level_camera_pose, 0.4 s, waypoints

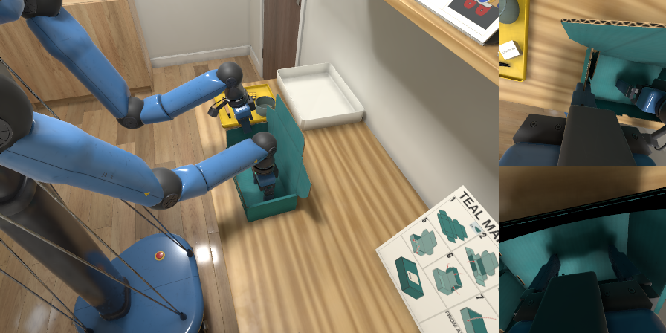R 30 852 638, 0 100 0, 29 0 -96, 93. L -21 720 811, 20 98 7, 29 1 -96, 2. Base. Camera 867, -1 75 66, 100 2 0
R508713409500600500529500404093 L495680453520598507529501404002 B500500500

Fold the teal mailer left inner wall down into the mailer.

R507717409499600500529500404094 L495682452519598505529499404024
